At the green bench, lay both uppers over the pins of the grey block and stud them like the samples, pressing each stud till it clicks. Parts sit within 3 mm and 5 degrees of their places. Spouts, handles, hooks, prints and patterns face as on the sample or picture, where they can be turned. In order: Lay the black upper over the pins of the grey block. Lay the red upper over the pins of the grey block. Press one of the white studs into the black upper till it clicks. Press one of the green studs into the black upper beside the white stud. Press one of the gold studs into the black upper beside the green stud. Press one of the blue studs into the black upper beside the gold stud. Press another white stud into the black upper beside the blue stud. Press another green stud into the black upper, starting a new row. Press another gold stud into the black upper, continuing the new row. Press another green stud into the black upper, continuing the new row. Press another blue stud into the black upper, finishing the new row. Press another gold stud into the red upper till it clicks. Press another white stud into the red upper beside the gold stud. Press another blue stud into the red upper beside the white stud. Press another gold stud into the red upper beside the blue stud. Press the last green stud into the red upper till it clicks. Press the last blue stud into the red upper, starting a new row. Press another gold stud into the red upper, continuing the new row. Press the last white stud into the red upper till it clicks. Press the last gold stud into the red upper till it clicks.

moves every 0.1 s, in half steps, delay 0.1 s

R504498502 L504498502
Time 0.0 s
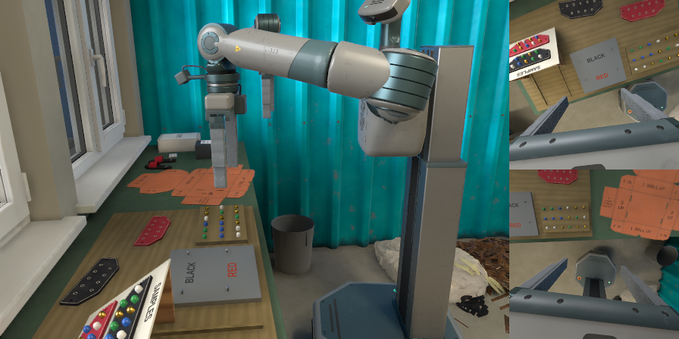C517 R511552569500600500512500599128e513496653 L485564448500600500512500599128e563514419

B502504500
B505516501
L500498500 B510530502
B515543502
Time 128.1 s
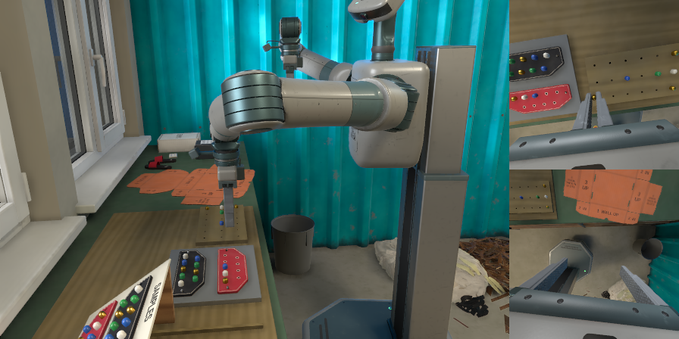C517 R533552619500600500511500599128e546509698 L481616497500600501493499600011e502522418

L495502359e601516407
L496510379
L498518407
L498518445
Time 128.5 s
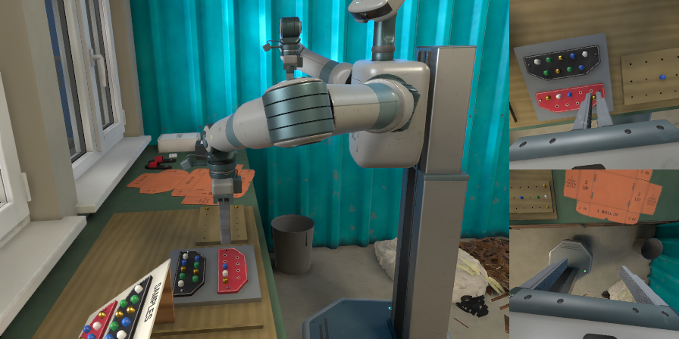C517 R533551619500600500511500599128e546509698 L480617473500600501493499600011e520524402

L499512475
hold
L503500499
hold
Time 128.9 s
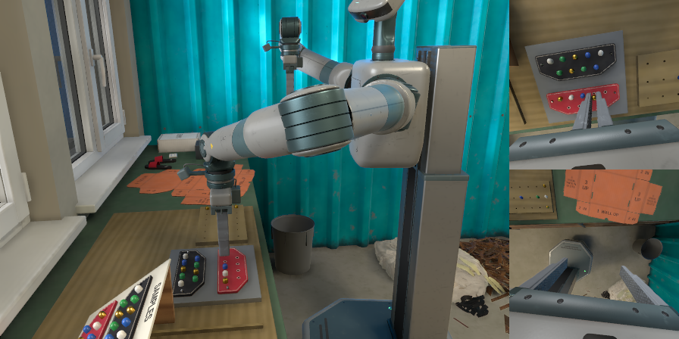C517 R533552619500600500511500599128e546509698 L479619466500600500493500600011e524526398

hold
hold
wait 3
L501498503
hold
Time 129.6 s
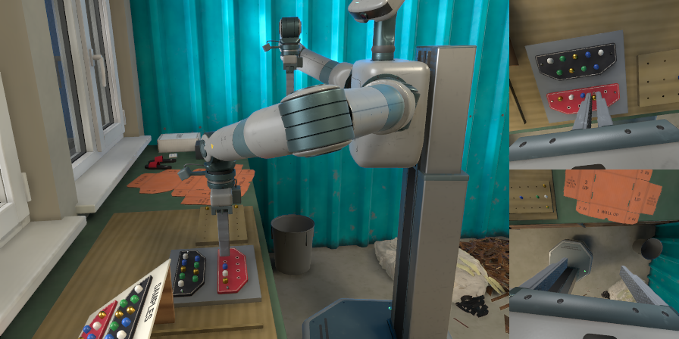C517 R533552619500600500511500599128e546509698 L479619466500600500493500600011e524526398

hold
hold
hold
L500512500
L500522500
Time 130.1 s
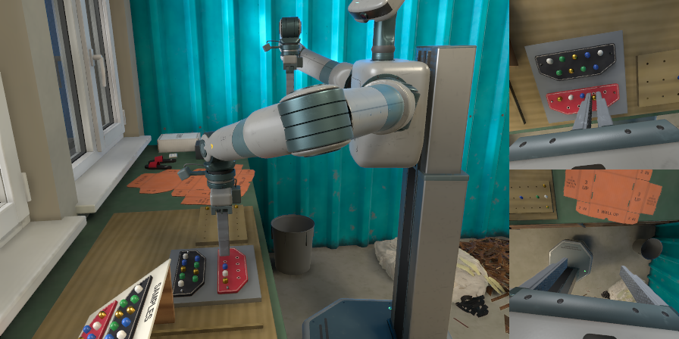C517 R533552619500600500511500599128e546509698 L479619466500600500493500600011e524526398

L500526500
L500520500
L502520501
L503520499
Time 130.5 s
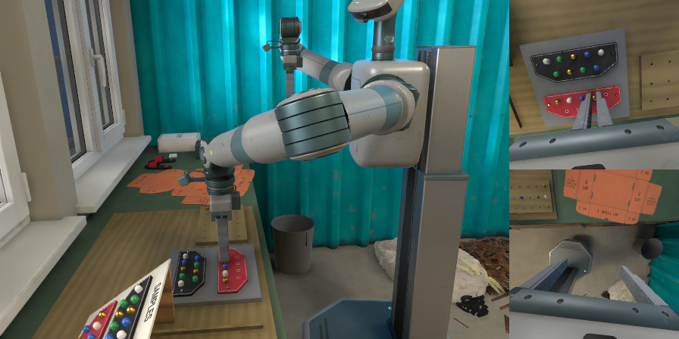C517 R533552619500600500511500599128e546509698 L479624466500600500493500600011e523528399

L504528497
L504534496
L506536496
hold
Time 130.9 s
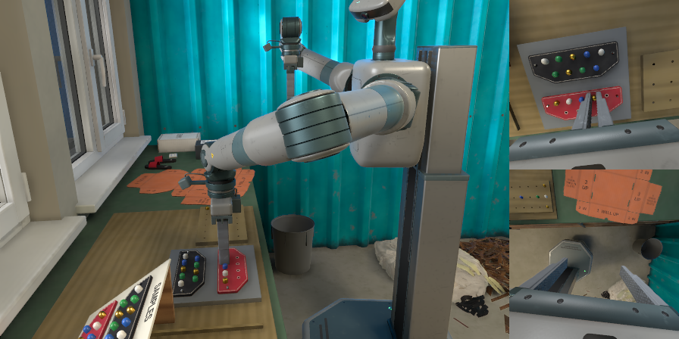C517 R534552619500600500510500599128e546509698 L479625466500600500493500600011e523529399

hold
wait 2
L504520497
L503508499e497494501
L502502501
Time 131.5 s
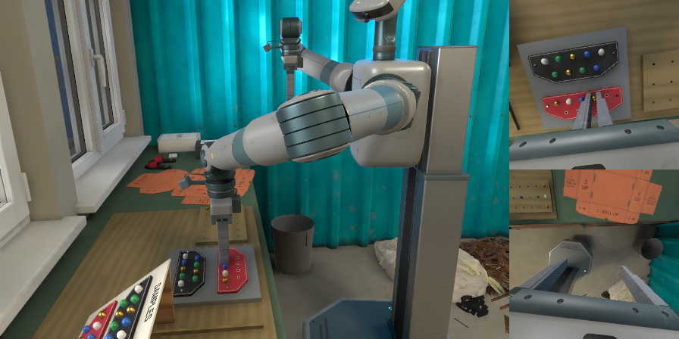C517 R534552619500600500511500599128e546510698 L479625466500600500493500600011e523529399

L502498501500500500510
L502498501500500500509
hold
hold
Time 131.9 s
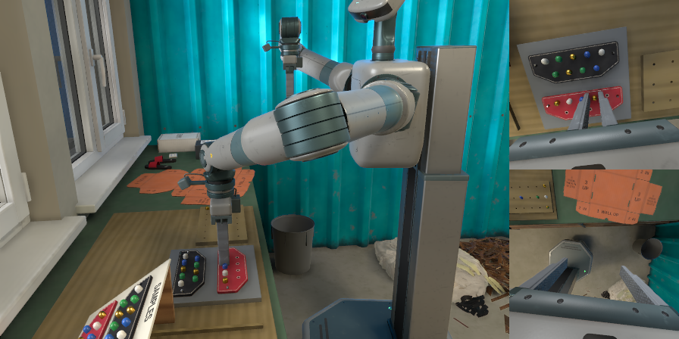C517 R533552619500600500511500599128e546509698 L479625466500600500493500600020e523528399

L502494501
L502476505
L500456518500500500504
L496452552
L492462590
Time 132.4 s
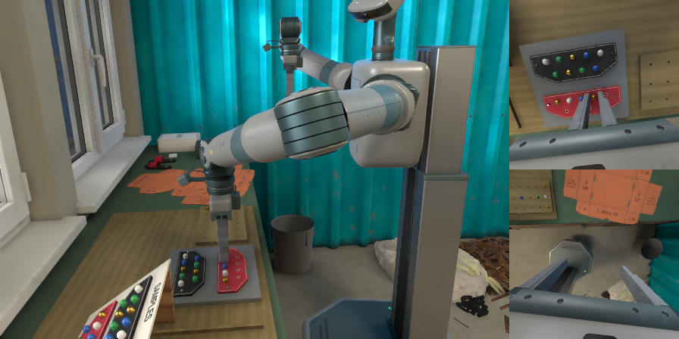C517 R533551619500600500511500599128e546509698 L479622467500600500493500600020e523527399

L490478622e406476580
L489490638e394480599
L489496642e394482612
L488496644
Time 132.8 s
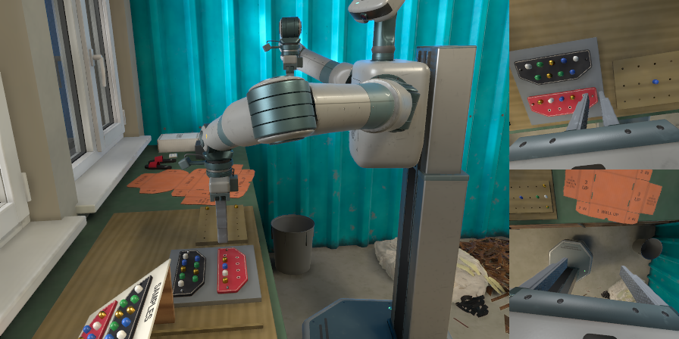C517 R533552619500600500511500599128e546509698 L477617487500600500493500600024e505522415

L490498643
L490498643
L488498644e423500629
L488500644e432500629
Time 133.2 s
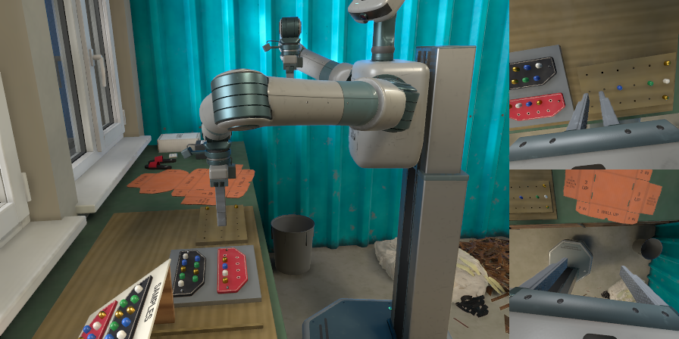C517 R533552619500600500511500599128e546509698 L475617509500600499493501600024e493522431

L488500644e440500636
L490504639
L491514614
L495526585
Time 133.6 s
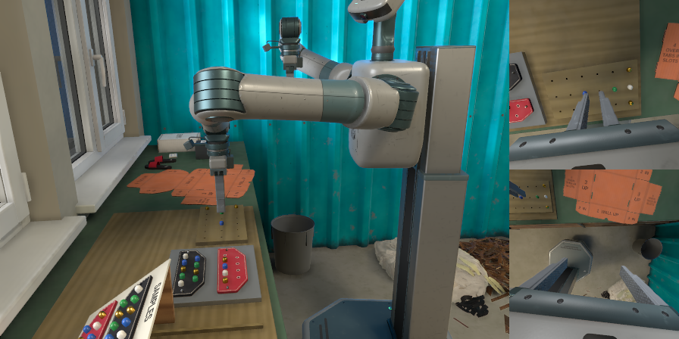C517 R533552619500600500511500599128e546509698 L472618533501600499493501600024e482521454

L498536548
L499536520
L500530504
L501522498
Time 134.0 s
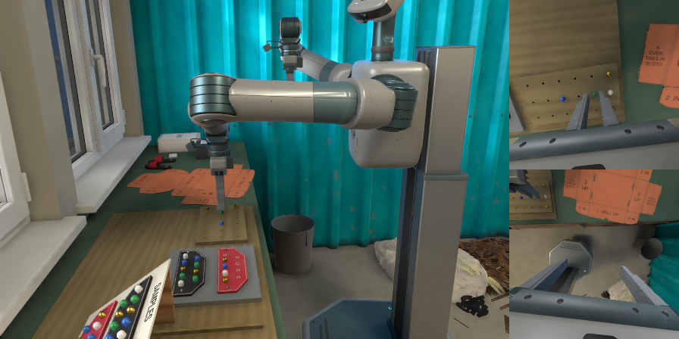C517 R533552619500600500511500599128e546509698 L472623544500600499493501600024e479526465

L501514498
hold
hold
hold
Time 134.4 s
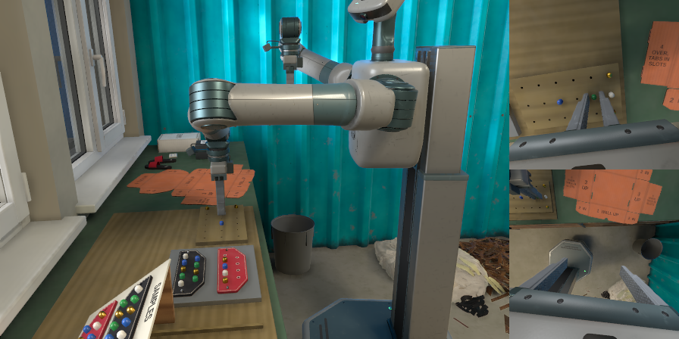C517 R533552619500600500511500599128e546509698 L471626544500600500493500600024e479528465

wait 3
L502500496
hold
hold
L504498497
hold
hold
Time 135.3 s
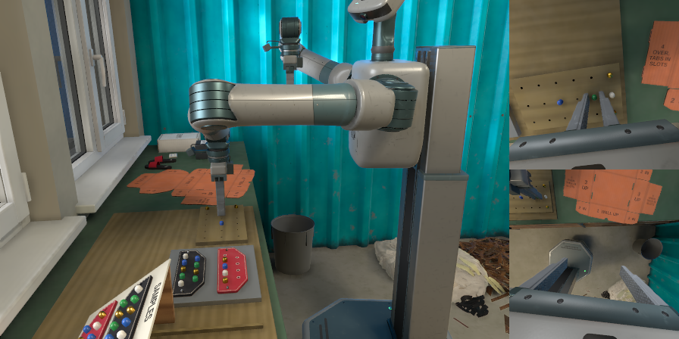C517 R533552619500600500511500599128e546509698 L471626544500600500493500600024e479528465

L501498498
L501498498499500502476
hold
hold
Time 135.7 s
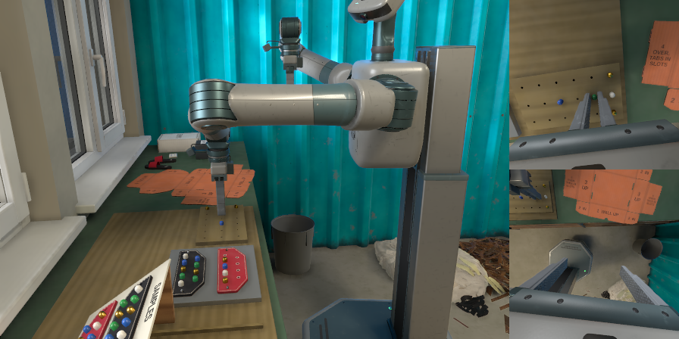C517 R533552619500600500511500599128e546509698 L471626544500600500493500600011e479528465

hold
L502486496
L502462492
L505444473
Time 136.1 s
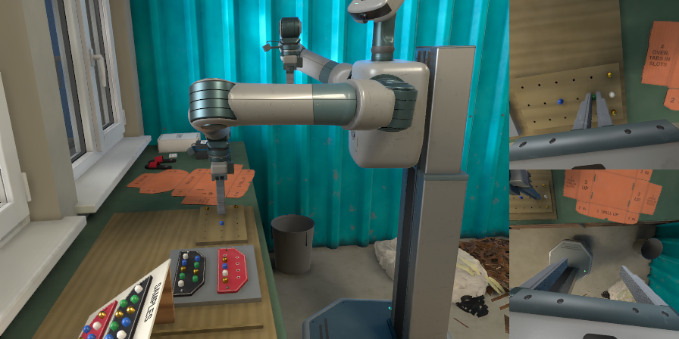C517 R533552619500600500511500599128e546509698 L471624544499600499493500600011e479527465

L507440441e519460440
L510456409e529466412
L513474386e538478394
L515490373501500498500e547494380
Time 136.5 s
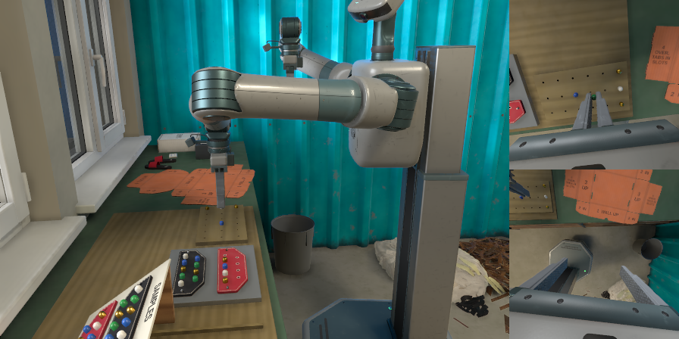C517 R533552619500600500511500599128e546509698 L472617534499600500493500600011e481522456

L515496369e555498378
L516498367
L516500367
L518500368
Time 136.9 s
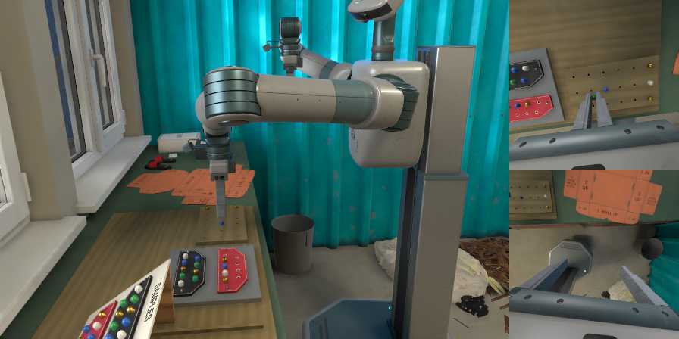C517 R533552619500600500511500599128e546509698 L475616512500600501493499600011e491521435

L515498369e579508392
L516500367e585506399
L515500369
L515506382
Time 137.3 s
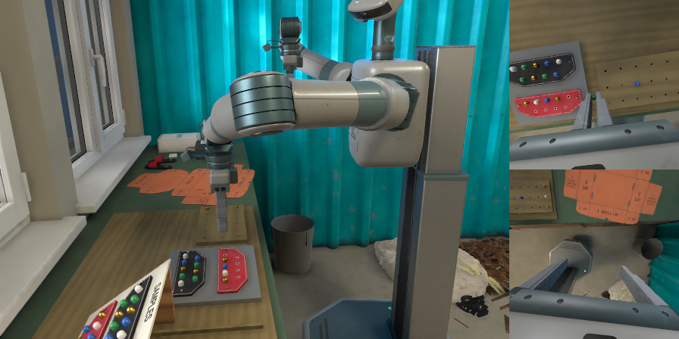C517 R533552619500600500511500599128e546509698 L477616490500600501493499600011e504522416

L512514405
L507518437
L504514466
L502508487
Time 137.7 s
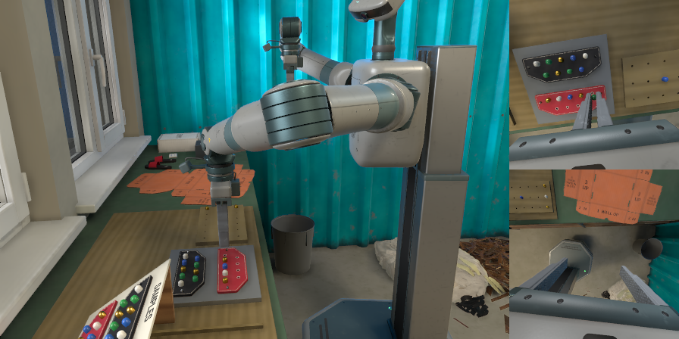C517 R533551619500600500511500599128e546509698 L479618474500600501493499600011e517525403

hold
hold
hold
hold
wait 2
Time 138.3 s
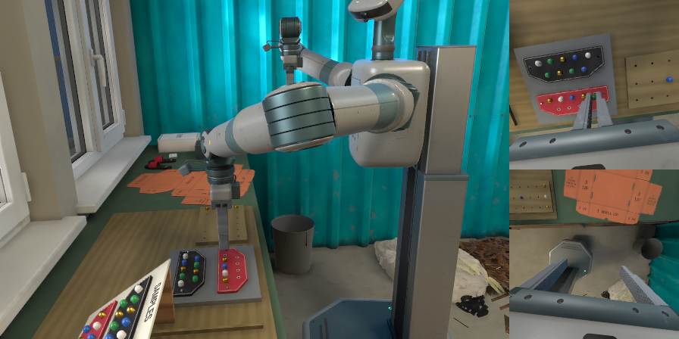C517 R533552619500600500511500599128e546509698 L479619473500600500493500600011e518525403

L501498503
hold
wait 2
L502512501
L504524500
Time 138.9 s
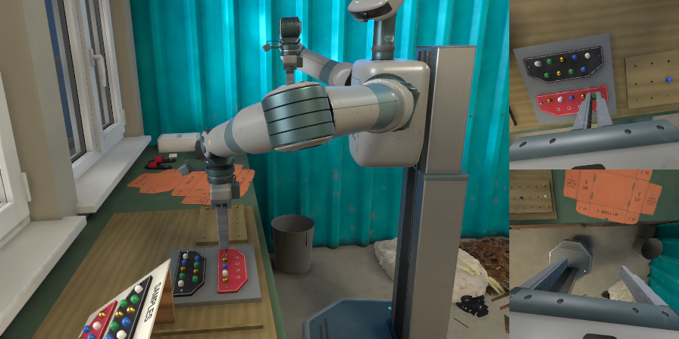C517 R533552619500600500511500599128e546509698 L478619474500600500493500600011e518525403

L504528500
L502522501
L503520499
L503522499
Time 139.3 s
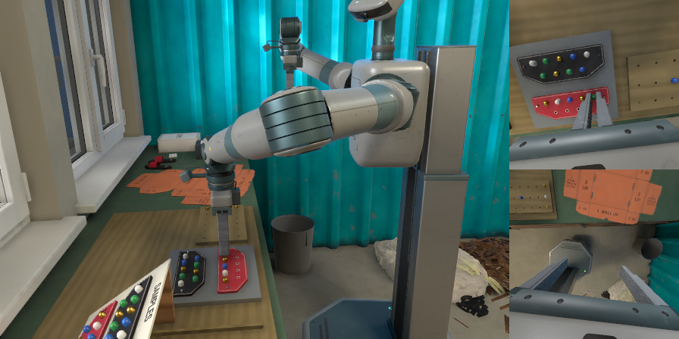C517 R533552619500600500511500599128e546509698 L479624474500600500493500600011e517527403

L504528497e493506505
L504534496
L504534496
hold
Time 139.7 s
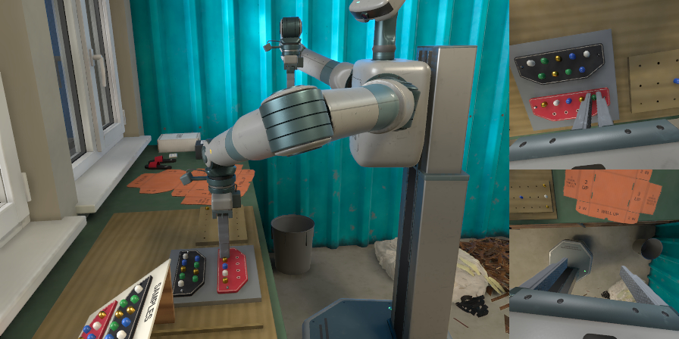C517 R534552619500600500511500599128e546509698 L479625474500600500493500600011e517528404

hold
hold
hold
L504520497
L503508499
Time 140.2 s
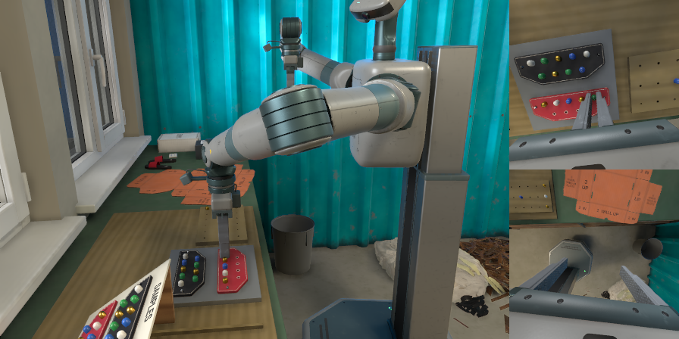C517 R534552619500600500510500599128e546510698 L479625474500600500493500600011e516528404

L502502501
L502500501500500500510
L502498501500500500509
hold
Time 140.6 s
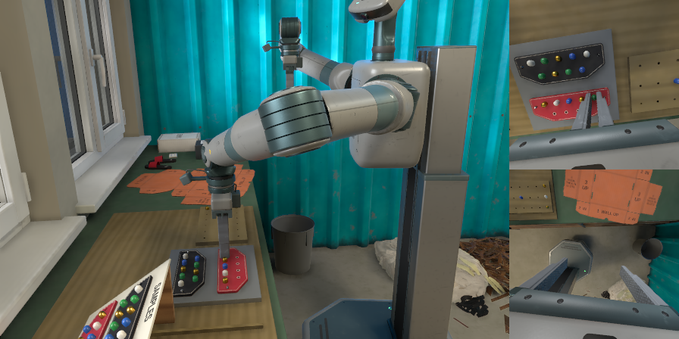C517 R533552619500600500511500599128e546510698 L479625474500600500493500600021e517528404

hold
L504494502
L502478505
L501458516500500500504
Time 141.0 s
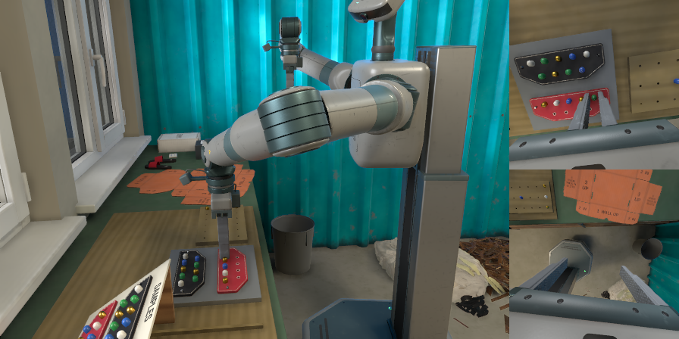C517 R533552619500600500511500599128e546509698 L479625474500600500493500600020e517528404

L496452547
L491460580e442474553
L490476609e416478581
L486488625e406480601
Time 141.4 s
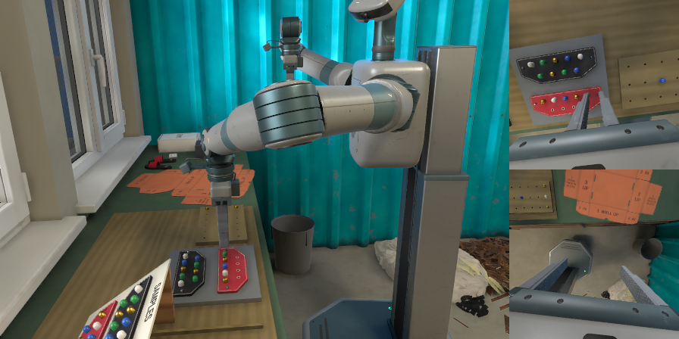C517 R534551619500600500511500599128e546509698 L478618482500600500493500600024e509523411

L487496632
L488500635
L488500635
L488504631
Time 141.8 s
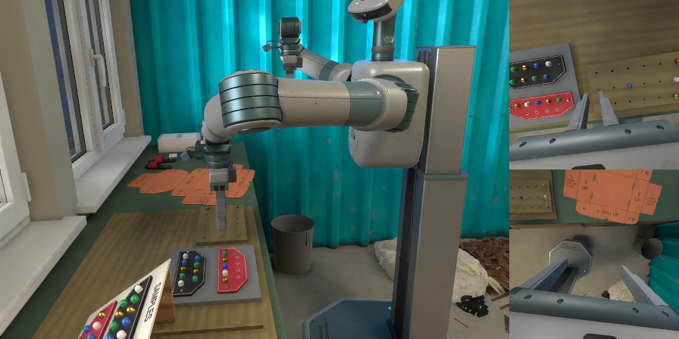C517 R533552619500600500511500599128e546509698 L475618502500600499493501600024e497522425

L490514607e444506597
L493526580
L496534543
L499536520
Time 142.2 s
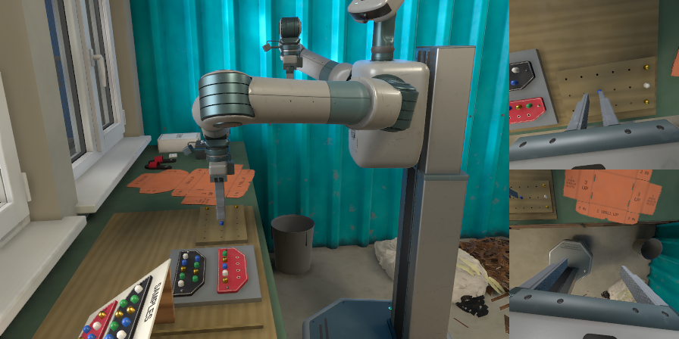C517 R533552619500600500511500599128e546509698 L473620522501600499493501600024e486524445

L500530504
L501522498
L501514498501500503500
hold
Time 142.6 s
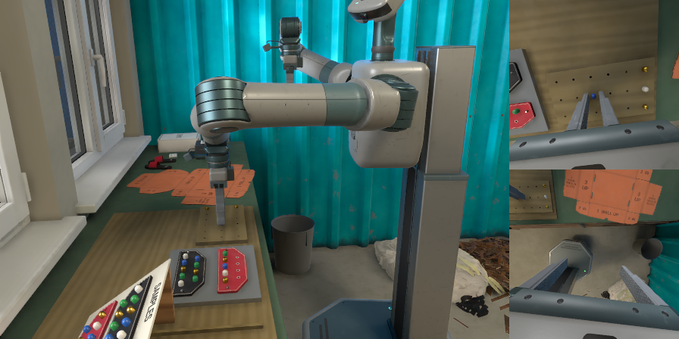C517 R533552619500600500511500599128e546509698 L473625524500600500493500600024e485526446

L503502499
hold
hold
hold
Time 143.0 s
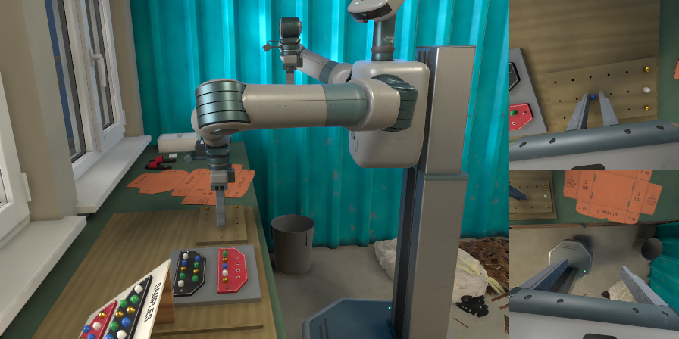C517 R533552619500600500511500599128e546509698 L473626524499600500493500600024e485527445

hold
L501498498
hold
hold
L501498498500500500476
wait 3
